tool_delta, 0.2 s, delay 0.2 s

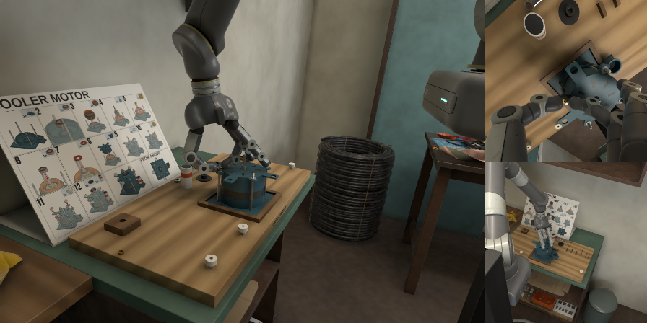R -37 264 684, 18 98 6, 89 -19 42, 9, tips 0 -17 158, 30 96 176, 0 15 161, -30 104 173. Camera 379, 2 34 94, 100 -6 0

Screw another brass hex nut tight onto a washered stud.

R499501495500500500504t500498500i500523486m500502500r500514490
